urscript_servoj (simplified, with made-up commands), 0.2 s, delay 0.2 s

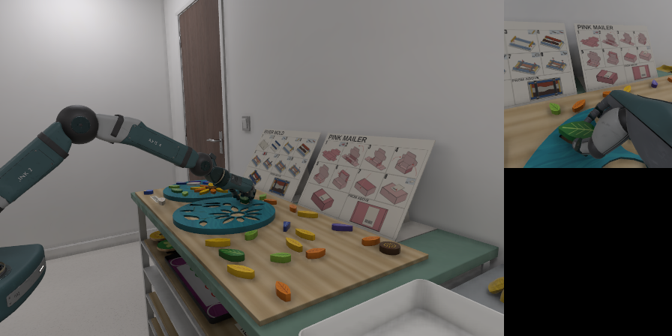R joints -22 41 78 8 57, 753 315 50, 22 63 -75, 94 -35 -2, 18, tips 15 23 124, 15 68 125, 6 44 66. Torso joints 482. Base. Camera 548 -818 362, 20 96 -17, 98 -21 -3
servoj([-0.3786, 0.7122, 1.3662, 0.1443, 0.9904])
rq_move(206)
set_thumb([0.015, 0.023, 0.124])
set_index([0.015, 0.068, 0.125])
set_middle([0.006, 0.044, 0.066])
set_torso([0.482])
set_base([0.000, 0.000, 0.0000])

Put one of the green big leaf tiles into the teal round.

servoj([-0.3786, 0.7212, 1.3698, 0.1294, 0.9736])
rq_move(245)
set_thumb([0.016, 0.029, 0.123])
set_index([0.016, 0.062, 0.124])
